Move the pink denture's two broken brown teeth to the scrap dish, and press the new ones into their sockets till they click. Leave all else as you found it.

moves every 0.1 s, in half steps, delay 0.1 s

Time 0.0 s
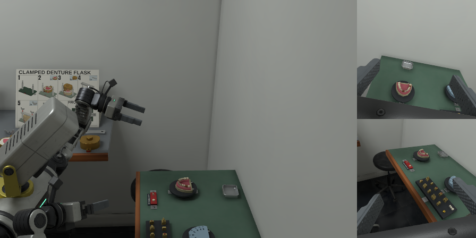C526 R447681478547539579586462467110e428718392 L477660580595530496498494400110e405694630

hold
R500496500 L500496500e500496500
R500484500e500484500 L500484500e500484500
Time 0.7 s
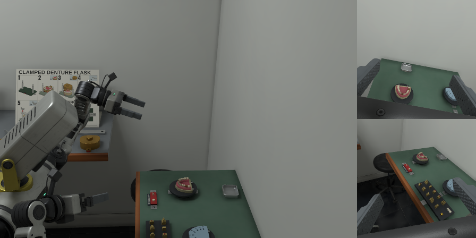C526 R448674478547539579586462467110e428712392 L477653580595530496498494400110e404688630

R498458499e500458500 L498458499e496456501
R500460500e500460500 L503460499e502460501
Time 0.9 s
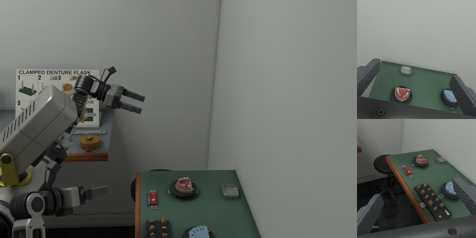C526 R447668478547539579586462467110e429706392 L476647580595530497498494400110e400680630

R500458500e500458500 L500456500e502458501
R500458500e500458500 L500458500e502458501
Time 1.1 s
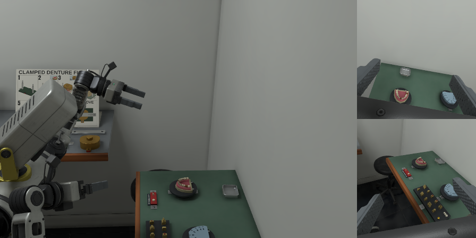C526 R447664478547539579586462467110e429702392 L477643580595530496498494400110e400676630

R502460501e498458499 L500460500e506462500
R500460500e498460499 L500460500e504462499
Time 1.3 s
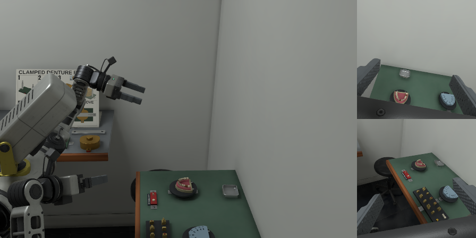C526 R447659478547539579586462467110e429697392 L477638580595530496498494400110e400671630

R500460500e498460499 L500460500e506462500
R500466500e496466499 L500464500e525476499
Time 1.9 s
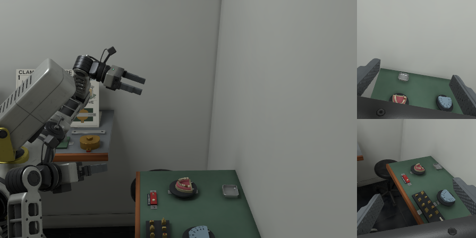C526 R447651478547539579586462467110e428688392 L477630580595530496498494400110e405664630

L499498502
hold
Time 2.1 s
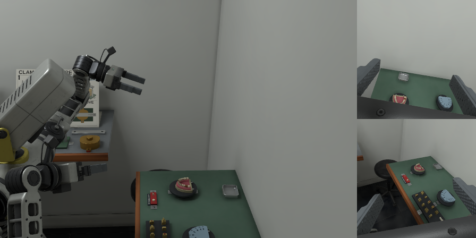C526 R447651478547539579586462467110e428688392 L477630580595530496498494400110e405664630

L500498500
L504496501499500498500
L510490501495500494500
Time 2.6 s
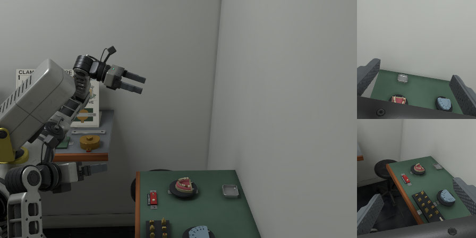C526 R447651478547539579586462467110e428688392 L478629580596528496498492400110e405665630

L529468507488502484500
L536460511486500479500
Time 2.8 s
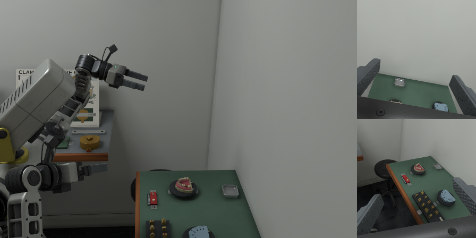C526 R447651478547539579586462467110e428688392 L480626581597524495497489401110e405664630

L543454515482500476500
L545446518484500472500e515510498
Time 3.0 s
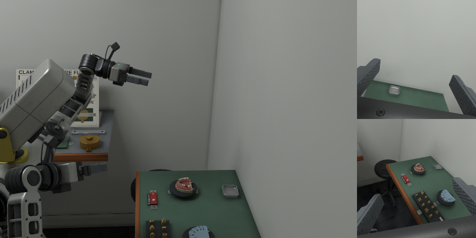C526 R448651478547539579586462467110e428688392 L485621582599514493496482402110e406665629

L548442521482502469500e520514498
L551442524483502466500e520514496
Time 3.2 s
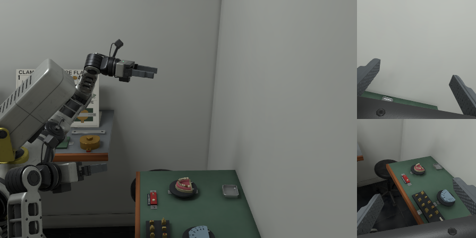C526 R447651478547539579586462467110e428688392 L490615584600503492493477403110e408666629

Re501500498 L551442526486502464500e522516496
L550442528488502463500e523518494
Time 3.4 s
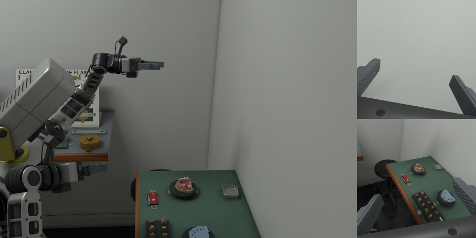C526 R447651478547539579586462467110e428688392 L494610586599494492490473404110e409667629

L547442525493504460500e525516495
Re499500498 L549452519498504460500e523512494
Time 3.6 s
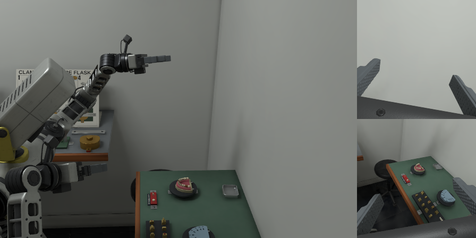C526 R447651478547539579586462467110e428688392 L500604590598480492486470406110e412669629

L546460512502506461500e525512495
Re499500498 L541470502509508463500e525510493
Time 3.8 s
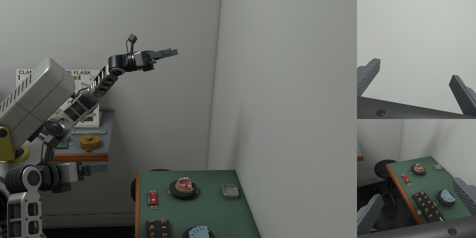C526 R447651478547539579586462467110e428688392 L505599592593466490480472406110e414670628

Re505502504 L540486491517510465500e523510493
L541500477523514467500e527510494
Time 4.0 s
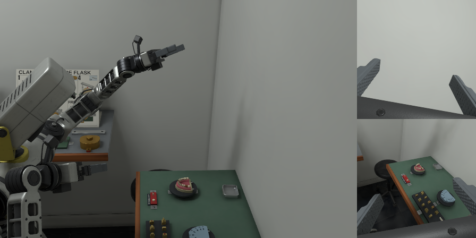C526 R447651478547539579586462467110e427688391 L510595592588454487474478406110e417671627

L541518462527518473500e528508492
L539538447534522479500
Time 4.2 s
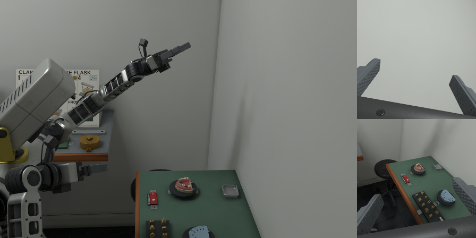C526 R447651478547539579586462467110e428688392 L514595590580445478467489406110e420672626

L539560435540524485500
L537580428547526491500
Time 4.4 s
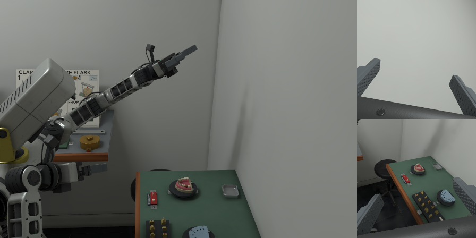C526 R447651478547539579586462467110e428688392 L518599585574442465459503409110e423673625

L534602423551530499500e525506487
L527622425553532506500e529508486
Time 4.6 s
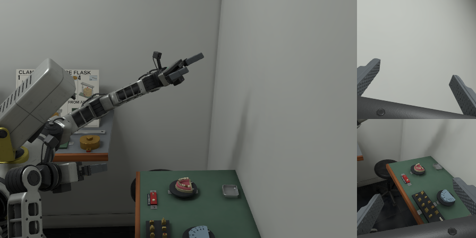C526 R447651478547539579586462467110e428688392 L522607577567447449451520415110e426673624

L526644430555532513500e525506487
L516654440555532517500e522498488
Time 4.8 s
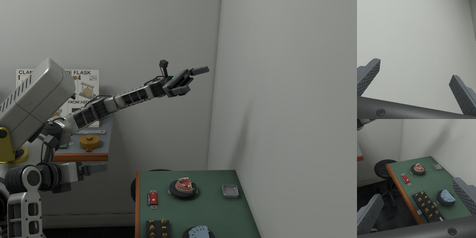C526 R447651478547539579586462467110e428688392 L526621569561460432442535427110e429674622

L506664452557530524500
L497668468556530530500
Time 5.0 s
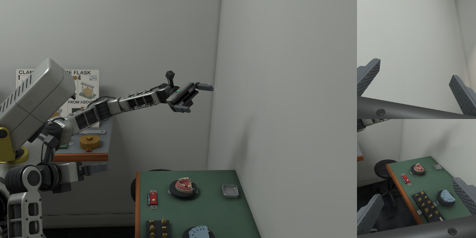C526 R447651478547539579586462467110e428688392 L528637562554479419431545442110e432674621

L490666486555528534500
L482658503554524535500
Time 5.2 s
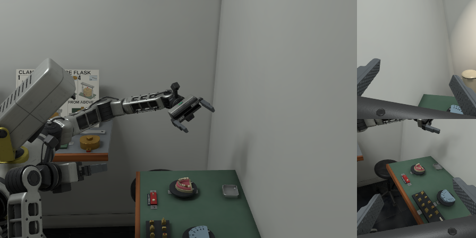C526 R447651478547539579586462467110e428688392 L527655558546502411421547460110e434674620

L474646517551522537500
L468632528548518536500e516494490
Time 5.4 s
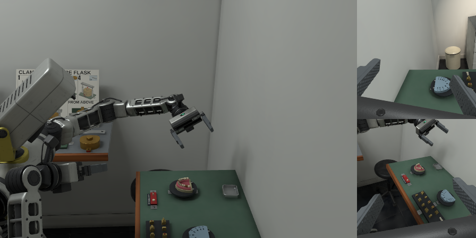C526 R447651478547539579586462467110e428688392 L526673558536525410412542477110e436674618

L466616536544516534500e516490490
L464598541540512533500
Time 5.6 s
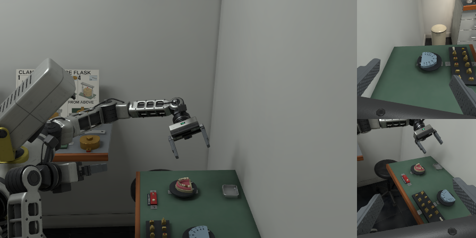C526 R447651478547539579586462467110e428688392 L522687561525545414406533490110e438674617

L466580542534510531500
L469564541531508528500
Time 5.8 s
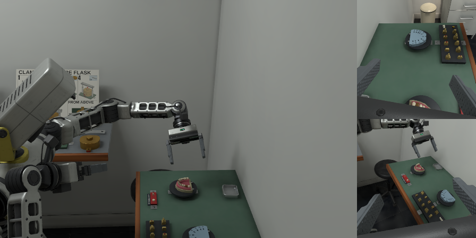C526 R447651478547539579586462467110e428688392 L519698566514560421402522499110e439673616

L474550536526506523500
L478536531520504517500
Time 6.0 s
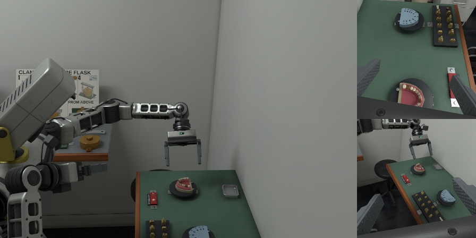C526 R447651478547539579586462467110e428688392 L515706570505569428401511504110e441673615

L483524522515502513500
L490514514
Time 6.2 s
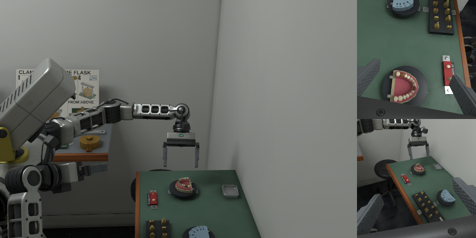C526 R447651478547539579586462467110e428688392 L512710574498576435400503506110e442673614

L496504505503500503500
hold
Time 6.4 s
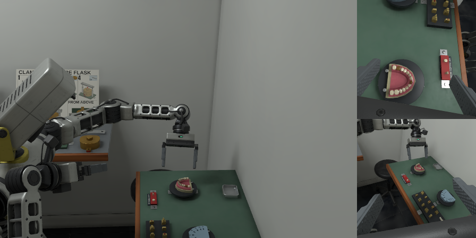C526 R447651478547539579586462467110e428688392 L512711575496577436400501506110e441673614

hold
hold
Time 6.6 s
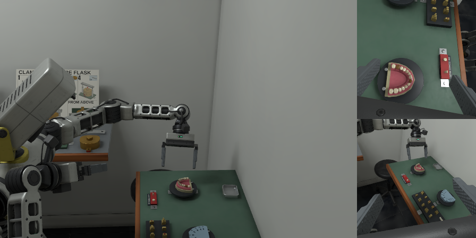C526 R447651478547539579586462467110e428688392 L511711575496577437400500506110e442672614

L502512499500500500460
L502528499500500500460
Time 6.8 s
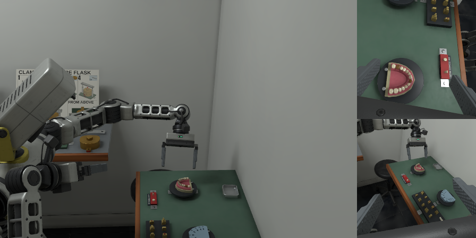C526 R447651478547539579586462467110e428688392 L511712575496577437400500506108e442672614

L502542499500500500460
L502546501500500500460
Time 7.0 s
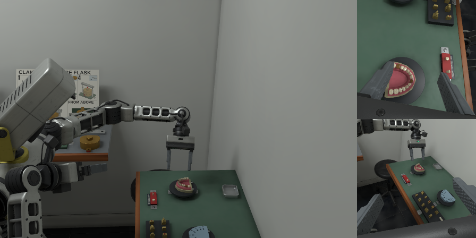C526 R447651478547539579586462467110e428688392 L512715575496577437400500506056e442673614

L502536501500500500468
L500524500
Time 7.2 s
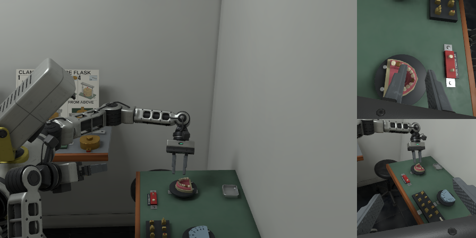C526 R447651478547539579586462467110e428688392 L512720575496577437400500507020e442675614

hold
L500504500
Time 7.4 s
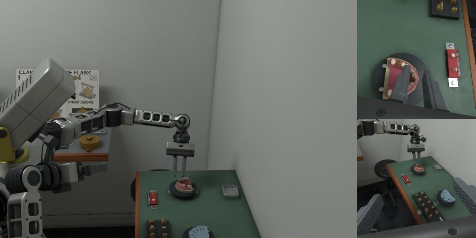C526 R447651478547539579586462467110e428688392 L512722575496577437400500506020e442676614

hold
L500500500
hold
L500506500
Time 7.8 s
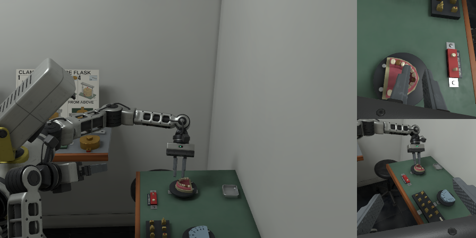C526 R447651478547539579586462467110e428688392 L512722575496577437400500506020e442676614

L500514500
L500518500
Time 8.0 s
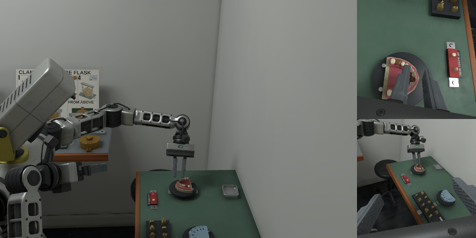C526 R447651478547539579586462467110e428688392 L512723575496577437400500506020e442676614

L500518500
L500518500
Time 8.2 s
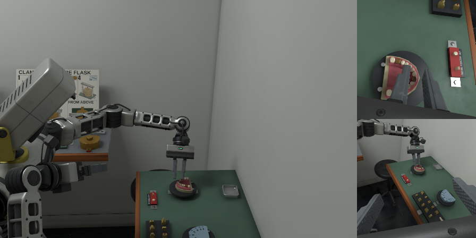C526 R447651478547539579586462467110e428688392 L512725575496577437400500507020e442677613

L500516500
L500510500
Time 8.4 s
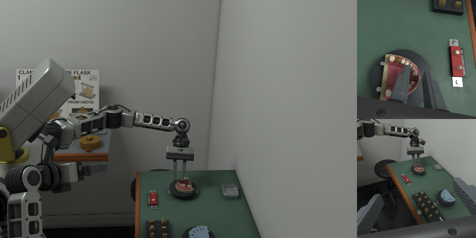C526 R447651478547539579586462467110e428688392 L512727575496577437400500506020e442678613

L500506500
hold
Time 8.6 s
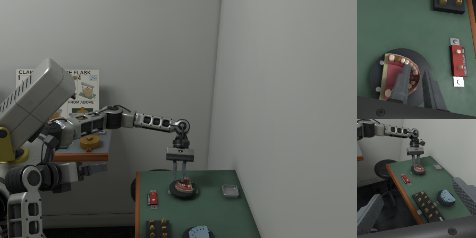C526 R447651478547539579586462467110e428688392 L512728575496577437400500506020e442678613

hold
hold
L500500500500500500480
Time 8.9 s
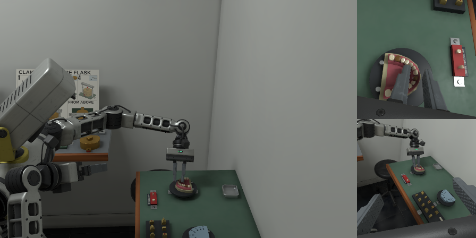C526 R447651478547539579586462467110e428688392 L512728575496577437400500506020e442678613

hold
hold
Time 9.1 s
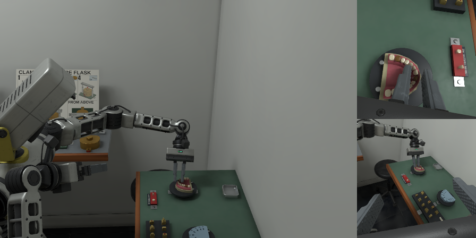C526 R447651478547539579586462467110e428688392 L512728575496577437400500506005e442678613

hold
L500498500
L500494500
L500486500
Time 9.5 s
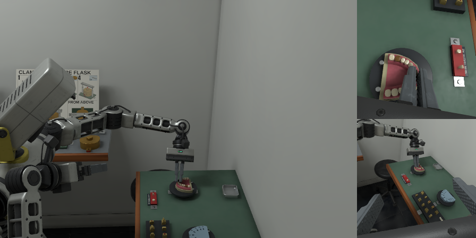C526 R447651478547539579586462467110e428688392 L512728575496578437400500507005e442678613

L500478500
L508476500500492500500
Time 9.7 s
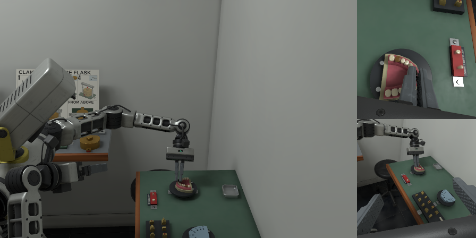C526 R447651478547539579586462467110e428688392 L512727575496577437400500506005e442678613

L520476502499480498500
L531480501499470498500
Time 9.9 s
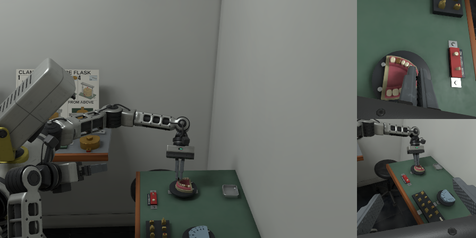C526 R447651478547539579586462467110e428688392 L513724575497577437400500504005e442677614

L540488500497464497500e491490508
L546496500497462497500
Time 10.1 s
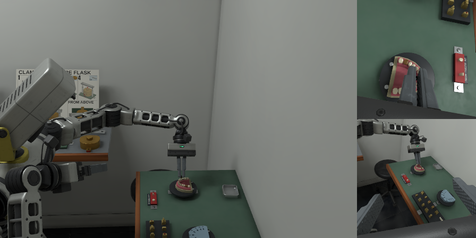C526 R447651478547539579586462467110e428688392 L517722575507577437401501490005e441676615

L547498502498462499500
L547500502498464499500
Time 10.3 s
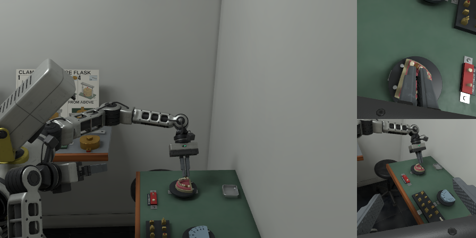C526 R447651478547539579586462467110e428688392 L521722575515576437402502479005e441675615

L548502500497464497500
L546504500499462498500
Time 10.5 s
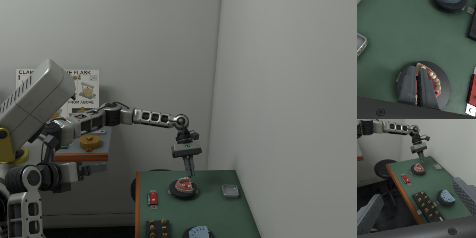C526 R447651478547539579586462467110e428688392 L526721576523576439406501466005e441675614

L546504501499462498500
L547504502499464498500
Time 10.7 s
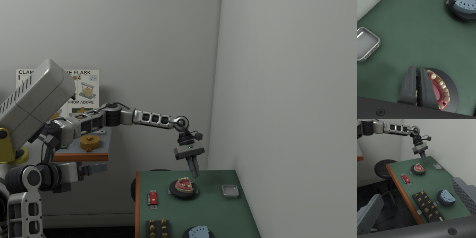C526 R447651478547539579586462467110e428688392 L532722576534575443413502450005e442676614

L547506502497464497500
L546506501497464497500
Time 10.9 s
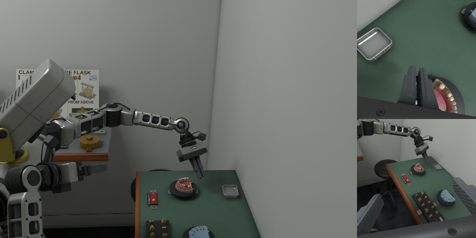C526 R447651478547539579586462467110e428688392 L536722576540575447419502442005e442676613

L546506501499464498500
L546506501501462498500
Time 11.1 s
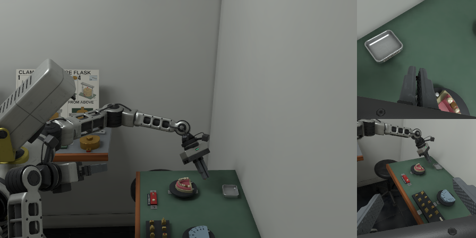C526 R447651478547539579586462467110e428688392 L541723576548573452427502431005e444676613

L546508501499462498500
L546510501499462498500
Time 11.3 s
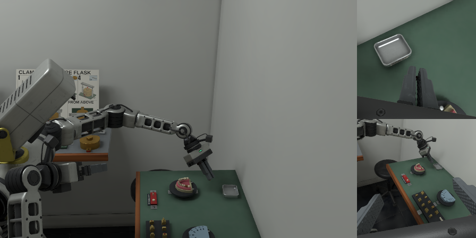C526 R447651478547539579586462467110e428688392 L546724576554573459438502422005e445676611

L545510503499462498500
L545510503497464497500
